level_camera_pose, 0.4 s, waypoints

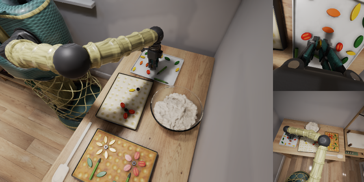R 80 760 710, 0 100 0, 48 0 88, 15. Camera 802, -3 83 56, 100 4 0
R520690428500600500548500588015

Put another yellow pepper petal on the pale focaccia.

R513681410500600500559500581013
